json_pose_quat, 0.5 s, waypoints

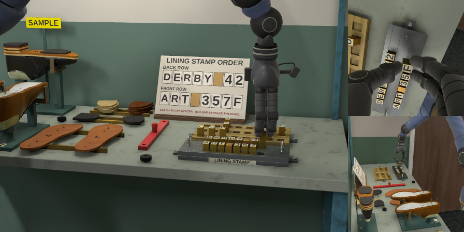R 343 -902 893, 5 -1 -100, -100 -6 -5, 12, tips 0 -17 176, 15 16 177, -15 18 178. Base. Camera -1084 -783 1294, 96 7 -25, 7 -100 -1
{"arm": {"position": [0.343, -0.902, 0.893], "rotation": [0.014, -0.727, 0.686, -0.022], "gripper": 0.012, "thumb": [0.000, -0.017, 0.176], "index": [0.015, 0.016, 0.177], "middle": [-0.015, 0.018, 0.178]}, "base": [0.000, 0.000, 0.000]}

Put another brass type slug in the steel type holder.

{"arm": {"position": [0.335, -0.900, 0.869], "rotation": [0.012, -0.730, 0.684, -0.020], "gripper": 0.000, "thumb": [0.000, -0.013, 0.174], "index": [0.015, 0.014, 0.177], "middle": [-0.015, 0.013, 0.177]}}
